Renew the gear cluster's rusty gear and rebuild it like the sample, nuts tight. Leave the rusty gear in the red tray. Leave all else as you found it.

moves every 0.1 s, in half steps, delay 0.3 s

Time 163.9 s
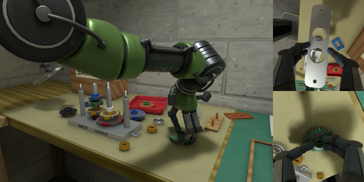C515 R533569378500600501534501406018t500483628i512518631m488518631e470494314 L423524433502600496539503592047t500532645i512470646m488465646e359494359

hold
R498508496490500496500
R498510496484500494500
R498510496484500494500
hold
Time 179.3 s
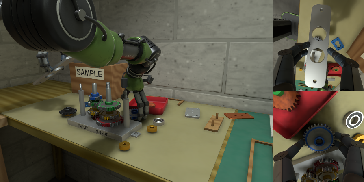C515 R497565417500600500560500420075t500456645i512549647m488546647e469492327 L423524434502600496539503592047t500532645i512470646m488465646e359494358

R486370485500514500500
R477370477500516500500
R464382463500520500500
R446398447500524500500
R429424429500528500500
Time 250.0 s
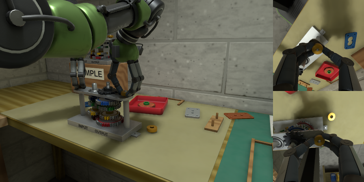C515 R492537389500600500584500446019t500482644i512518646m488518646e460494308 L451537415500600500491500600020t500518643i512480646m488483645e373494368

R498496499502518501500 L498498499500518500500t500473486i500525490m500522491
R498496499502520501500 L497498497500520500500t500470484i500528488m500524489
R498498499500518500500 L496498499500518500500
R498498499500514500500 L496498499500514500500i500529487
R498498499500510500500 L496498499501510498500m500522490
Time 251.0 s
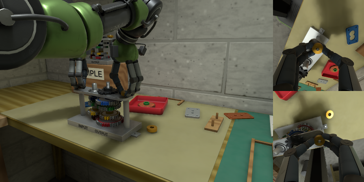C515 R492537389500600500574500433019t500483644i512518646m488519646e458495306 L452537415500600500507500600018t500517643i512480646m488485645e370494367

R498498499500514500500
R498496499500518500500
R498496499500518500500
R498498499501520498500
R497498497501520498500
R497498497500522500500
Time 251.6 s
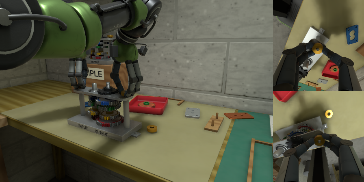C515 R492537389500600500570500429019t500482644i512517646m488519646e458495305 L452537415500600500507500600018t500517643i512480646m488485645e370494367

R498498496502522501500
R500498497502522501500
R497498497500520500500
R497498497500520500500
R497498497500516500500
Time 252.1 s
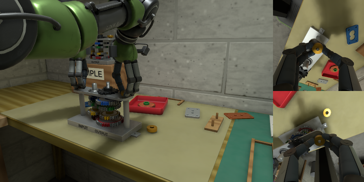C515 R492537389500600500560500420019t500483644i512517646m488519646e457494303 L452537415500600500507500600018t500517643i512480646m488485645e370494367

R497498497500514500500
R497498497500510500500
hold
hold
hold
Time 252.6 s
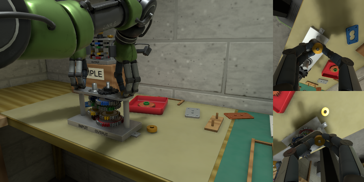C515 R492537389500600500550500414019t500482644i512517646m488519646e456494301 L452537415500600500507500600018t500517643i512480646m488485645e370494367

L497498497500500500500
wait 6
Lt500471485i500530486m500521490
Lt500479490i500522491m500515493
Lt500494498i500507498m500504499
Lt500501500i500499500m500499500
Rt500530483i500474487 Lt500502500i500498500m500498500
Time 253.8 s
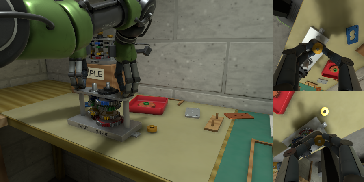C515 R492537389500600500549500413019t500482644i512517646m488519646e455494301 L452537415500600500507500600018t500518643i512480646m488485645e370494367

Lt500503500i500497500m500497500
Lt500503500i500497500m500497500
L498500499i500497500m500497500
Li500499500
hold
Lt500499500
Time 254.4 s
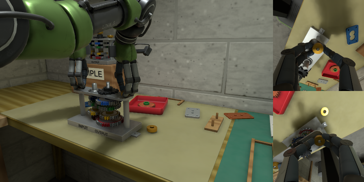C515 R492537389500600500549500413019t500482644i512517646m488519646e455494301 L452537415500600500507500600026t500522644i512476646m488481645e370494367

hold
L497498500500504500500i500499500
L494498500500510500500
L494498500502512501500t500501500m500499500
L496498499502510501500t500502500m500496500
L497498497500498500500
L497498497501488498500
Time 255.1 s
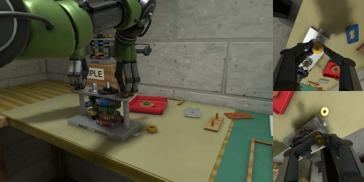C515 R492537389500600500549500413019t500482644i512517646m488519646e455494301 L452537415500600500511500599028t500522644i512475646m488479645e370494367

L498498499501476498500t500502501m500498501
L498498499500468500500t500503502i500499501m500498501
L498498499500468500500
L498498499500474500500t500502501
Lm500499500
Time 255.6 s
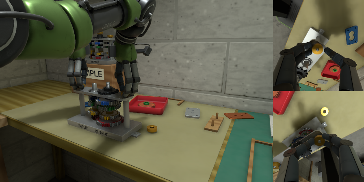C515 R492537389500600500549500413019t500482644i512517646m488519646e455494301 L451537415500600500505500600033t500524644i512475646m488475646e370494367

hold
hold
hold
Lt500495500i500505500m500505500
Lt500492500i500508500m500508500
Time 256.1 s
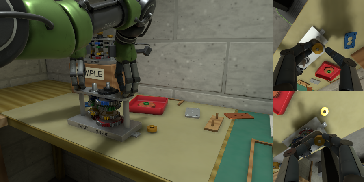C515 R492537389500600500549500413019t500482644i512517646m488519646e455494301 L451537415500600500491500600036t500527646i512474647m488474646e373494368

Lt500490497i500508498m500507498
Lt500477490i500518494m500517494
Lt500471484i500525489m500523490
Lm500521492
L497498497t500479490i500521492m500516494
Lt500479491m500515495
hold
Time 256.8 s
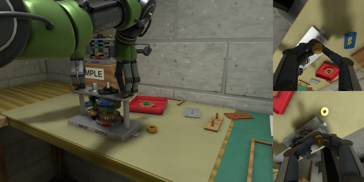C515 R492537389500600500549500413019t500482644i512517646m488519646e455494301 L451537415500600500491500600020t500518643i512480646m488483645e373494368

Lt500477490i500522492m500517494
Lt500478490i500520492m500516494
hold
Li500521492
L497498497500502500500
L497498497500506500500i500520492
L497498497500510500500t500475488i500523491m500518493
L497498497500514500500t500472485i500526489m500521491
L496498499500518500500t500469483i500528488m500523490
L496498499500520500500i500528487
L496498499501518498500i500529487
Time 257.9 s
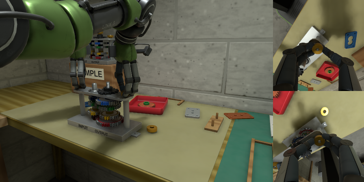C515 R492537389500600500549500413019t500482644i512517646m488519646e455494301 L451537415500600500493500600020t500518644i512480646m488483645e372494368

L496498499503514500500m500521490
L494498500502510501500
hold
hold
hold
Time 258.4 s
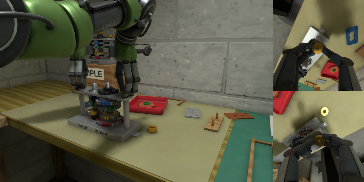C515 R492537389500600500549500413019t500482644i512517646m488519646e455494301 L452537415500600500505500600018t500517643i512480646m488485645e371494367

L496498499500500500500
Rt500530484m500473487
hold
hold
L497498497500500500500
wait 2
L496498499
Lt500473486i500527488m500518492
Lt500487495i500513496m500508497
Lt500501500i500500501m500499500
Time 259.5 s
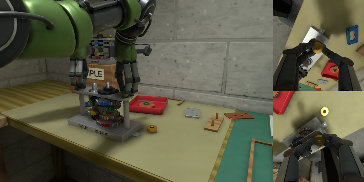C515 R492537389500600500549500413019t500482644i512517646m488519646e455494301 L452537415499600500507500600019t500518643i512479646m488485645e371494368

Lt500502500i500498500m500498500
Lt500503500i500497500m500498500
Lt500503500i500497500m500497500
Lt500503500i500497500m500497500
Lt500502500
Li500497500m500498500
Lm500499500
hold
L498500499501504498500m500501500
L496498499501508498500
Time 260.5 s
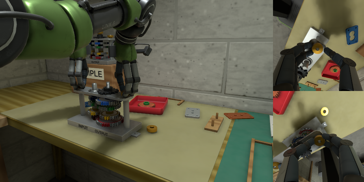C515 R492537389500600500549500413019t500482644i512517646m488519646e455494301 L452537415499600500507500600029t500523644i512474646m488479645e371494368

L496498499501512498500
L496498499500512500500i500499500
Ri500473486 L496500499500504500500i500500499
L496500499500492500500i500501500
L497498500501480498500i500502500m500500499
L497498500501470498500
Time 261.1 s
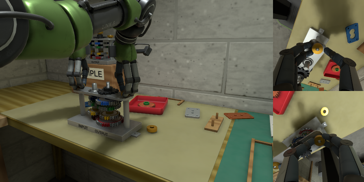C515 R492537389500600500549500413019t500482644i512517646m488519646e455494301 L452537415500600500513500599030t500523644i512473646m488480645e370494367

L498498499500468500500m500501499
L498498499500472500500
L498498499500480500500
Lm500501500
hold
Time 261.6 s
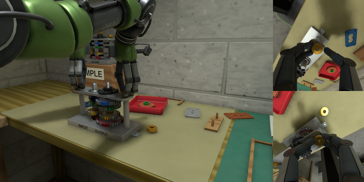C515 R492537389500600500549500413019t500482644i512517646m488519646e455494301 L451537415500600500497500600029t500523644i512475646m488479644e371494368

hold
Lt500502501m500497502
Lt500494501i500509500m500501502
Lt500493502i500510501
Lt500497501i500506501m500503501
Lt500502500i500499499m500504500
Li500498499m500505500
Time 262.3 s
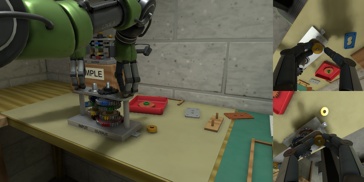C515 R492537389500600500549500413019t500482644i512517646m488519646e455494301 L451537415500600500490500600029t500523644i512476646m488478646e373494368

Lt500490497i500510497m500506498
Lt500477491i500520494m500515494
Lt500471487i500525491m500521491
Lt500475488i500523491m500519492
Lt500476489
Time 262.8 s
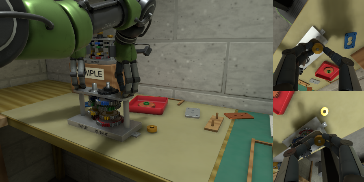C515 R492537389500600500549500413019t500482644i512517646m488519646e455494301 L451537415500600500490500600023t500520645i512478647m488481647e373494368

Lt500477489i500522492m500517493
Lt500478490
hold
Li500521492
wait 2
L495500496
Lt500479490m500516493
Lt500478490i500522492
Lt500475487i500524490m500519492
Lt500471485i500527489m500521491
Rt500529485 Lt500469483i500528488m500523490
hold
L494500498500502500500
L494500498500504500500
L494500498500508500500
L495500496502514501500
L494500498502518501500
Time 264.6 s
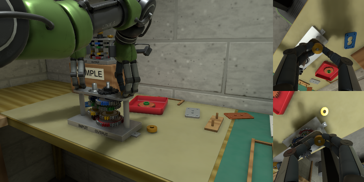C515 R492537389500600500549500413019t500482644i512517646m488519646e455494301 L451537415500600500491500600019t500517644i512480646m488483646e373494368

L494500498500520500500
L494500498500518500500
L494500498500516500500t500471484m500520491
L493500499500512500500
hold
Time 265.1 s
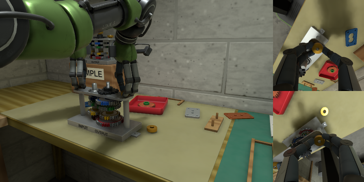C515 R492537389500600500549500413019t500482644i512517645m488519646e455494301 L452537415500600500502500600018t500517644i512480646m488485646e371494368

hold
hold
L496498499500500500500
hold
hold
hold
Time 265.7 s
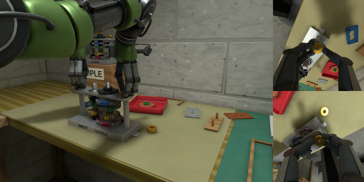C515 R492537389500600500549500413019t500482644i512517645m488519646e455494301 L452537415500600500507500600018t500517644i512479646m488485646e370494367

hold
L497498497500500500500
hold
hold
Li500530487m500518492
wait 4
Lt500479490i500522492m500513495
Lt500494498i500507498m500504499
Lt500501500i500499500m500499500
Lt500502500i500498500m500498500
Lt500503500i500497500m500497500
Lt500504500i500496500m500495500
Lt500506500i500495500m500491500
Lt500505501
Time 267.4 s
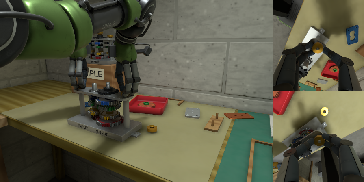C515 R492537389500600500549500413019t500482644i512517645m488519646e455494301 L452537415500600499506501600023t500520645i512477647m488483646e371494368

Li500498500
Lt500502501m500498501
Lt500501500
L493500499
L490500499503502500500
L490500499
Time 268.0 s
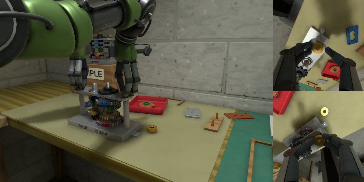C515 R492537389500600500549500413019t500482644i512517645m488519646e455494301 L452537415500600499506501600036t500527646i512473647m488474646e371494368

Li500501500
L496500499500502500500
hold
hold
Lm500500499
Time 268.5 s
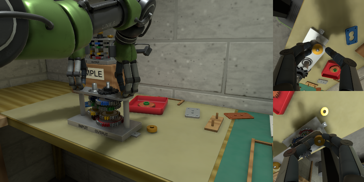C515 R492537389500600500549500413019t500482644i512517645m488519646e455494301 L451537415500600500507500600037t500527645i512473647m488474647e370494367

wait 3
L498500499m500500501
hold
hold
Li500499500
hold
hold
Lt500495500i500505500m500505500
Lt500492500i500509500m500508500
L498500499t500490497i500508498m500508498
Lt500478491i500518494m500518494
Lt500468482i500526488m500527488
Lt500468482i500526489m500528488
